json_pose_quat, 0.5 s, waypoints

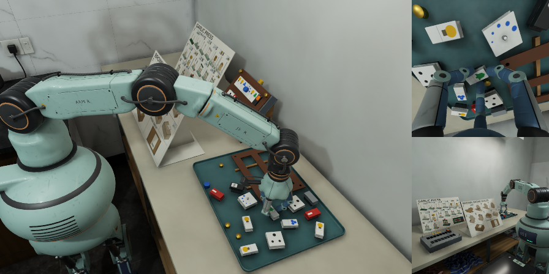R -315 -616 37, 1 0 -100, 64 -77 1, 27, tips 0 -21 146, 18 11 146, -19 11 146. Base. Camera -795 -256 792, 73 -23 -64, -30 -95 0
{"arm": {"position": [-0.315, -0.616, 0.037], "rotation": [0.002, 0.941, 0.338, 0.002], "gripper": 0.027, "thumb": [0.000, -0.021, 0.146], "index": [0.018, 0.011, 0.146], "middle": [-0.019, 0.011, 0.146]}, "base": [0.000, 0.000, 0.000]}

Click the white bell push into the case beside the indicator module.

{"arm": {"gripper": 0.008, "thumb": [0.000, -0.014, 0.144], "index": [0.010, 0.006, 0.143], "middle": [-0.012, 0.006, 0.144]}}
